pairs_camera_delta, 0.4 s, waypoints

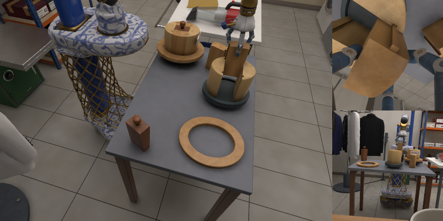R 317 -280 924, 2 66 75, 23 -73 64, 56, tips 0 -47 147, 27 16 145, -26 16 145. Base. Camera 1540, 3 -64 -77

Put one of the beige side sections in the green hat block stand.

position x=-2 y=+39 z=+48 rotation rx=-0.5 ry=+1.2 rz=-0.3 grip=-15 thumb thumb_x=+0 thumb_y=+29 thumb_z=-8 index index_x=-5 index_y=-18 index_z=-4 middle middle_x=+4 middle_y=-18 middle_z=-5 | base forward=+0 left=+0 turn_left=+0.0
